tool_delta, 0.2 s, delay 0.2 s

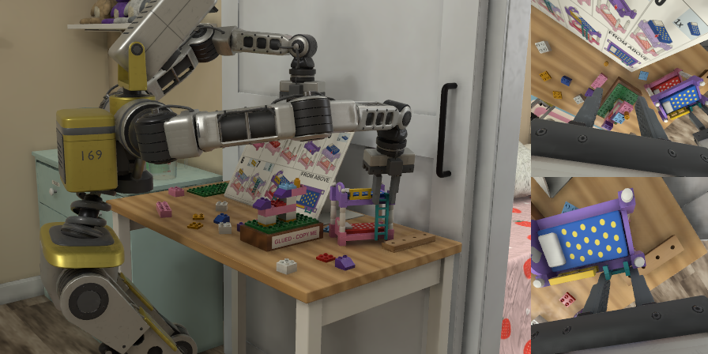R 287 380 1502, -4 98 18, 97 0 23, 31. L 97 236 1684, 1 100 -1, 86 -1 -51, 50. Base. Camera 498, 0 21 98, 100 -1 0

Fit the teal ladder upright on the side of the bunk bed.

R498500514500500500490 B500500500
